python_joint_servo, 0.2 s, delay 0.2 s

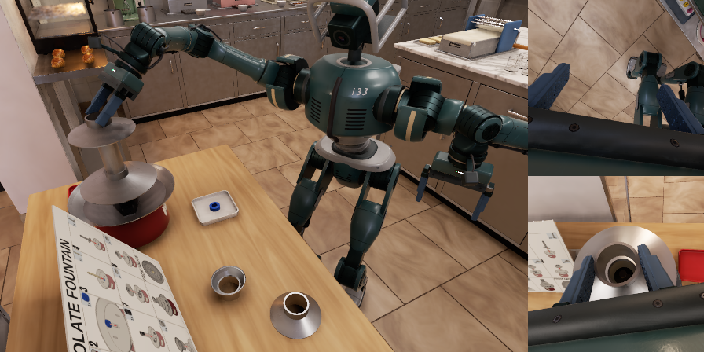R joints 132 46 -116 77 -97 64 45, 648 -363 350, 74 -18 -65, -24 -97 0, 53. L joints 147 93 -124 133 -76 108 -137, 279 359 151, 0 0 -100, 0 -100 0, 110. Torso joints 291. Base. Camera 1003 349 668, -66 -47 -58, -56 83 -2
right.servo_j([2.307, 0.804, -2.029, 1.337, -1.696, 1.123, 0.778])
right.gripper.move(0.053)
left.servo_j([2.567, 1.626, -2.165, 2.326, -1.324, 1.888, -2.385])
left.gripper.move(0.110)
torso.move(0.291)
base.move(0.000, 0.000, 0.000)

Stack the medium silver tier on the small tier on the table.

right.servo_j([2.309, 0.755, -2.009, 1.369, -1.702, 1.145, 0.832])
right.gripper.move(0.049)
left.servo_j([2.567, 1.628, -2.164, 2.327, -1.324, 1.889, -2.386])
